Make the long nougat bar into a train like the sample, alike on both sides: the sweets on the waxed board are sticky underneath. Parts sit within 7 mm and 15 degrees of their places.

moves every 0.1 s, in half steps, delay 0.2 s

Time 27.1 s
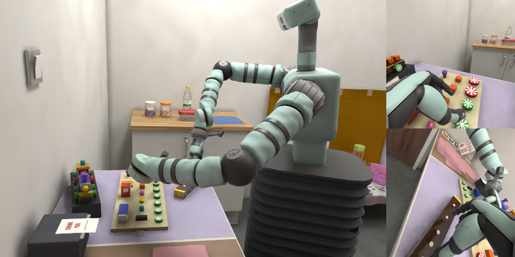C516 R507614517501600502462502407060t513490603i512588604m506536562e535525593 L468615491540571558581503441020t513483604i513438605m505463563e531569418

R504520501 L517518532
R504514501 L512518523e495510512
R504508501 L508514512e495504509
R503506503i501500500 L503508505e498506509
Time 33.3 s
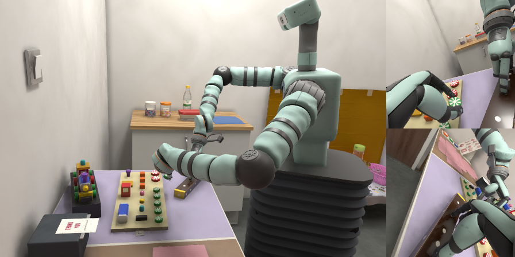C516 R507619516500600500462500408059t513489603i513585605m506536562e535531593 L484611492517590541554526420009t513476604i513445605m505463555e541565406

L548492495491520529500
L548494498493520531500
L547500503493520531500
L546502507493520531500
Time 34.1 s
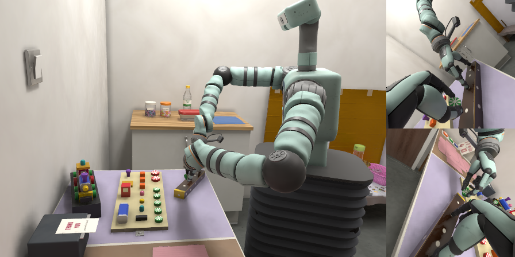C516 R507619516500600500462500408059t513489603i513585605m506536562e535531593 L503611491483594529513532406009t513476604i513445605m505463555e553562398

L548514524493520531500
L547516528491520529500
Ri502489502 L543516536491520529500
L538518545491520529500
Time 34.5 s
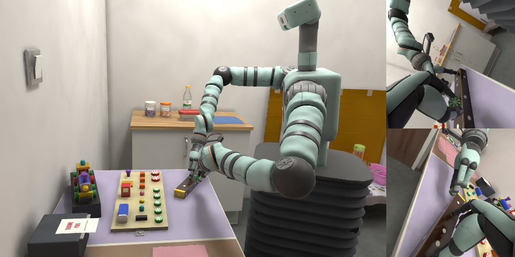C516 R507619516500600500462500408058t513489603i513585605m506536562e535531593 L512614495465590527492526404010t512476604i513446605m505462554e559568399

L532520555493520531500
L526518566493520531500
Rt501501500 L520520571492520532500t501494499i501506499
L512522567491518529500e504560558
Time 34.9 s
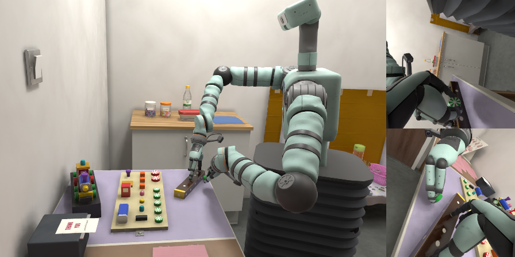C516 R507619516500600500462500408058t513490603i513585605m506536562e535531593 L519618506449581529473516405010t512476604i513446605m505462554e562582407

L499518546493514521500
Rt500501500 L489514522496508515500
Rt500501500i501488503 L491508508
Rt500502500 L499500502499502502500
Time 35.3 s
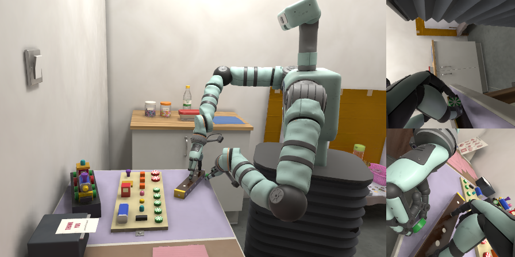C516 R507619516500600500462500408058t513490603i514586604m506536562e535531593 L520623518438572531460505409010t512476604i513446605m505462554e561590416

Rt500502500
Rt500503500i500489502
Rt499500501
Rt499498501
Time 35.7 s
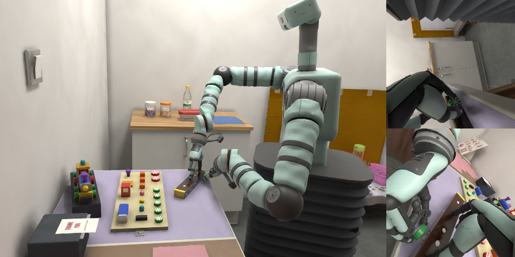C516 R507619516500600500462500408055t513493603i513585605m506536562e535531593 L519623518437571531458503409010t512476604i513446605m505462554e561590416

hold
Rt500497499i501489502
hold
hold
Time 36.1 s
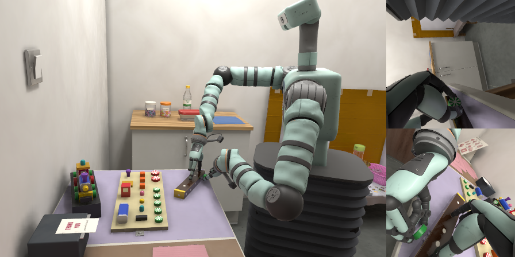C516 R507619516500600500462500408057t512491604i513585605m506536562e535531593 L519623518437571531458503409010t512476604i513446605m505462554e561590416

L496500502
L492500504
L489498507
L489498507
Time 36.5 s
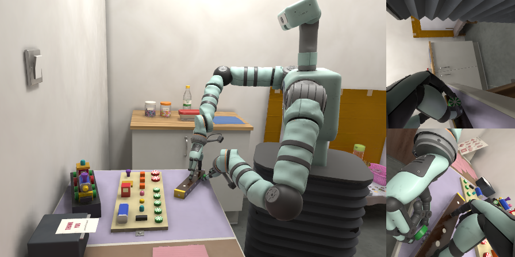C516 R507619516500600500462500408059t513489603i513585605m506536562e535531593 L518624518437571531458503409010t512476604i513446605m505462554e560590417

L491498505t502494499
L492498504
hold
Ri502489502
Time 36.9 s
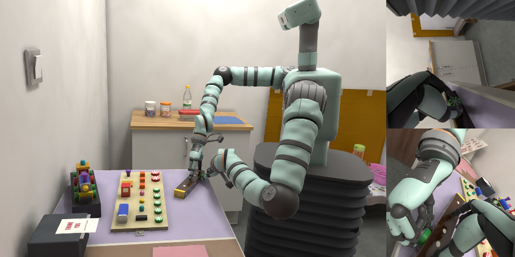C516 R507619516500600500462500408059t513489603i512585605m506536562e535531593 L516624519437571531458503409009t513476604i513445605m505462554e558590418

hold
hold
hold
Ri503489502
hold
Rt500501501
hold
R507508504 Lt499496499
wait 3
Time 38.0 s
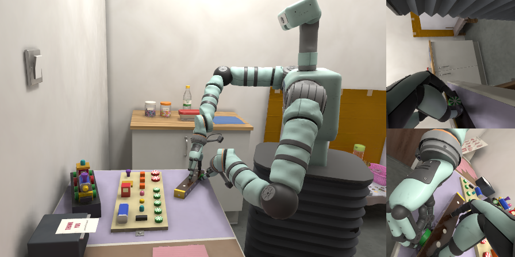C516 R507619517500600500461500408058t513490603i513584605m506536562e535531593 L516624519437571531458503409009t513476604i513445605m505462554e558590418

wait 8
Ri502491502
hold
hold
hold
hold
hold
hold
hold
Ri501491502
hold
hold
hold
hold
hold
Ri501492501
hold
hold
hold
hold
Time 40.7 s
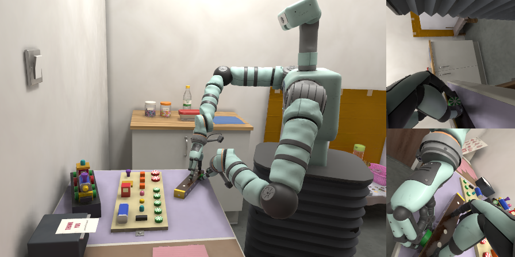C516 R507619517500600500462500408057t513490603i513583605m506536562e535531593 L516624519437571531458503409010t513476604i513445605m505462554e558590418

Lt499496499i501507498
L500498500t499498499i500503499
L503498500t500501500i500499500
Ri500491502 L504498498
Lt500502500i500499500
L504498501t500502500i500498500
L504498501t500504500i500497500
L510490498t500505500i500495500m500501503
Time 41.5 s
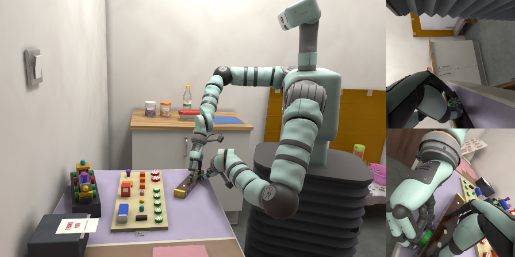C516 R507619516500600500462500408057t513490603i513582606m506536562e535531593 L517624519437571531458503409013t512478604i513443605m505462554e558590417

Ri501492501 L516480490m500500505
L525470476500498500500t500503500m500500505
L527462460m500500505
L508466434500496500500
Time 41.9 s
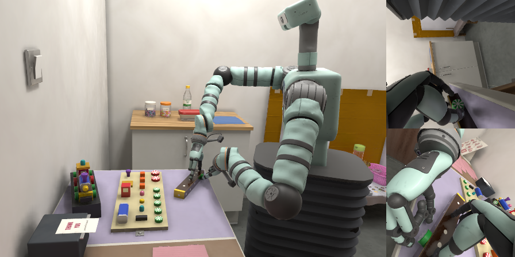C516 R507619516500600500462500408057t513490603i513582605m506536562e535531593 L520620516437571531459503409019t512482604i513438605m505463558e561588414

L482476412500492500500
L454478415500484500500m500500501e507426441
Ri501491502 L431478427500480500500e499442463
L417478437500476500500e492456478
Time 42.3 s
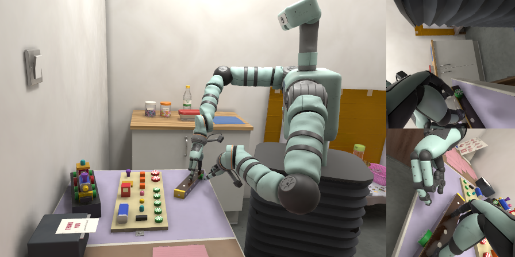C516 R507619516500600500462500408057t513490603i513582605m506536562e535531593 L517614500435571527465503406020t512483604i513438605m505463562e564573401

L411478445500472503500
L407482459500468503500
Ri501492501 L401488475500466500500
L399494494500464500500
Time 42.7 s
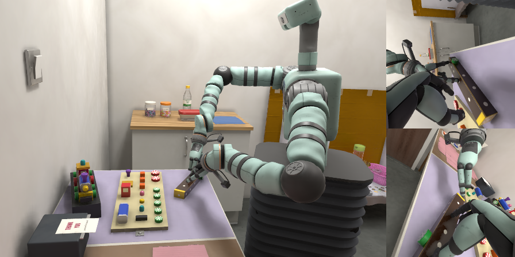C516 R507619516500600500462500408057t513490603i513582606m506536562e535531593 L497610487430570514484504401020t512483604i513438605m505463562e561567398

L403496511499462502500
L424498517499468502500
L448500516500478500500
L473500511500488500500
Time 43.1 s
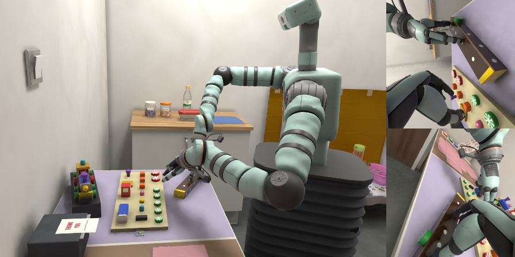C516 R507619516500600500462500408057t513490603i513582605m506536562e535531593 L477609486430571496510504401020t512483604i513438605m505463562e554579409

hold
hold
hold
hold
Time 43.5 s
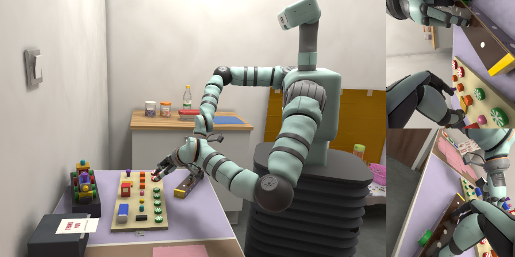C516 R507619516500600500462500408057t513490603i513582605m506536562e535531593 L473610487430571492515504401020t512483604i513438605m505463562e552582412

hold
L500498503
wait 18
L502508501
L504520501
L506532502499500502500
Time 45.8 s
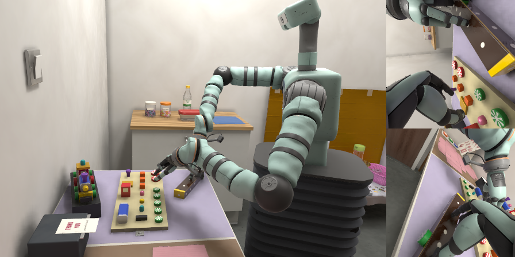C516 R507619516500600500462500408057t513490603i513582605m506536562e535531593 L473610488430571492515504401020t512483604i513438605m505463562e552582413

L506540502
Ri500491502 L504538501
L503528503
L502516501
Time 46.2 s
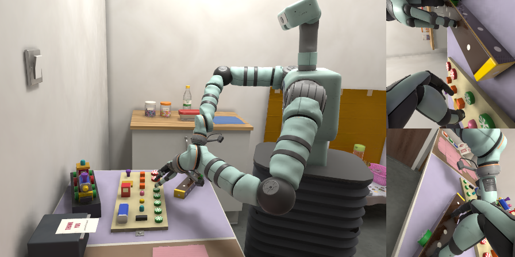C516 R507619516500600500462500408057t513490603i513582605m506536562e535531593 L474618488429570492515503401020t512483604i513438605m505463562e555586415

L502510501
Ri501492501
hold
Ri501493501
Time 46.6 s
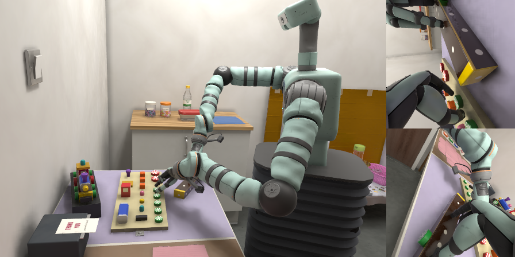C516 R507619516500600500462500408057t513490603i513582606m506536562e535531593 L474622488429570492515503401020t512483604i513438605m505463562e556587415

hold
hold
hold
Ri501492501 L500498500
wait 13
Lt501499501i500503500
L500498500t501496501i500505500
Lt500495500i500505500e502506504
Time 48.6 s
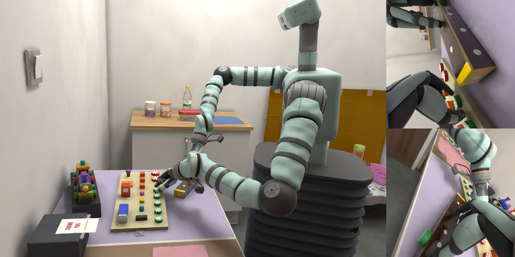C516 R507619516500600500462500408057t513490603i513582605m506536562e535531593 L474622488429570492515503401020t512483604i513438605m505463562e556587415

Ri501491502 Lt500494500i500506500
Lt500495500i500506500
Lt500495500i500506500
Lt500499499i500502499
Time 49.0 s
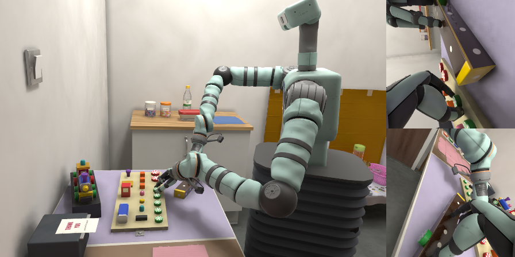C516 R507619516500600500462500408057t513490603i513582605m506536562e535531593 L474622488429570492515503401011t513478605i513445606m505463562e556587416

Lt501495498i501506498m500500499
Lt500493498i501507498m500500497
Li501507498
L502496504m500500497
L501496506m500500497
L501494508t501493498
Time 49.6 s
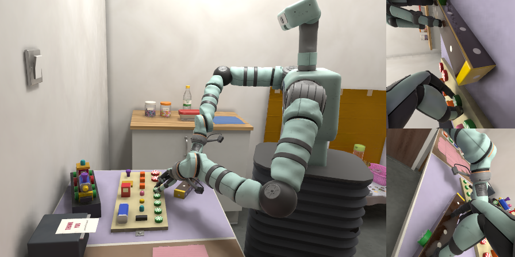C516 R507619516500600500462500408057t513490603i513582606m506536562e535531593 L473622488429570492515503401010t512477604i513447605m505463559e556588416

L499492507
L501486506500500497500m500500498
L502480504499502492500
L502476507497504482500
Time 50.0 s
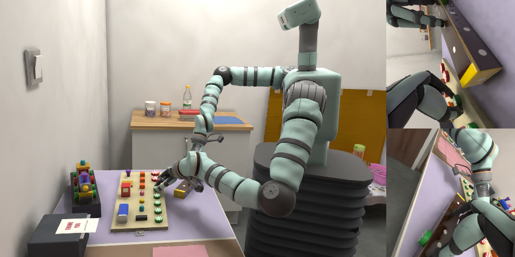C516 R507619516500600500462500408057t513490603i513582606m506536562e535531593 L473621489430571492515503401010t513477604i513446605m506463556e555587416

L504476514495506472500
L511484525494506464500
L516494531494508464500
L518498535495508465500
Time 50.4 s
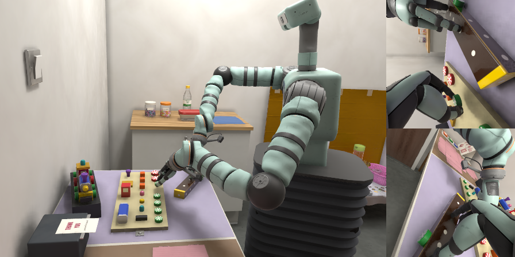C516 R507619516500600500462500408057t513490603i513582606m506536562e535531593 L475617492445583492511497401010t513477604i513446605m506463555e545580416

L519500537495508465500
L519500537494508464500
L516500537494506464500
L516500537494506466500
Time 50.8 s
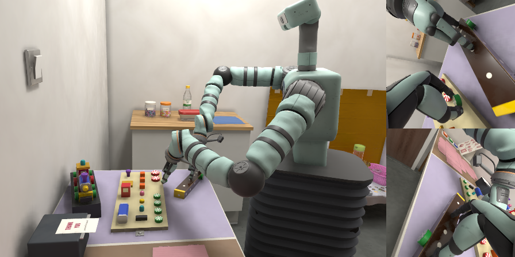C516 R507619516500600500462500408057t513490603i513582606m506536562e535531593 L480618500468594490504491400010t513477604i513446605m506463555e534576421

L518500538495508465500
L518500535494508464500
L518500535494508464500
Ri500492501 L516502537494508466500
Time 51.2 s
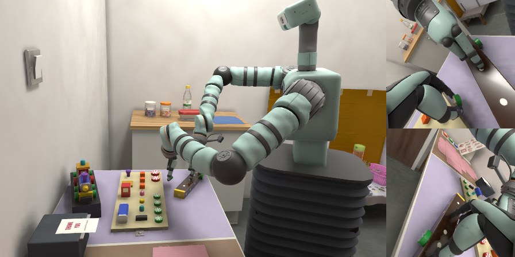C516 R507619516500600500462500408057t513490603i513582606m506536562e535531593 L484619508494599487495487401010t513477604i513446605m506463555e524573431

L518502538494506466500
L518502538495506465500
L518504538495508465500
L518504538494508466500
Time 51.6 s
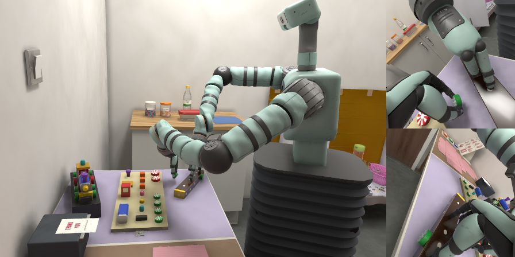C516 R507619516500600500462500408057t513490603i513582605m506536562e535531593 L488620515519597482486485402010t513477604i513446605m506463555e518571443

L519504537494508466500
L518504535494506466500
L519504534494506466500
L522508526494508466500
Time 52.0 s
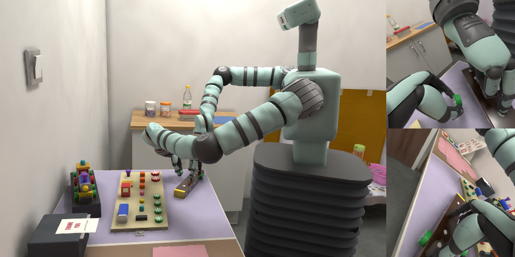C516 R507619516500600500462500408057t513490603i513582605m506536562e535531593 L493621523543587477476486404010t513477604i513446605m506463555e514570458

L523510516494506466500
Ri501491502 L521510507496504473500
L516508500497504482500
hold
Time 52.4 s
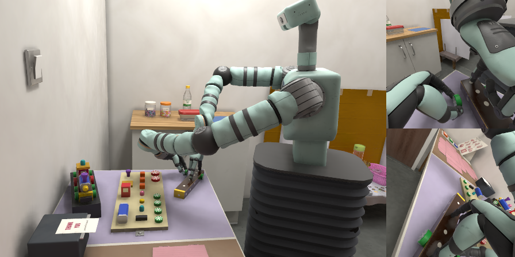C516 R507619517500600500462500408057t513490603i513583605m506536562e535531593 L498623527561574471469489406010t513477604i513446605m506463555e514570472

L504500498
L503498497500500500500
hold
Ri501492501
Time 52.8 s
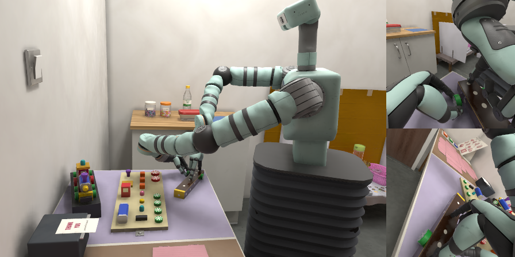C516 R507619516500600500462500408057t513490603i513582606m506536562e535531593 L499624527564571470467489406010t513477604i513446605m506463555e514570474

hold
hold
hold
hold
Ri501491502
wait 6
Ri500492501
hold
L504498498
L508500496
L511500496
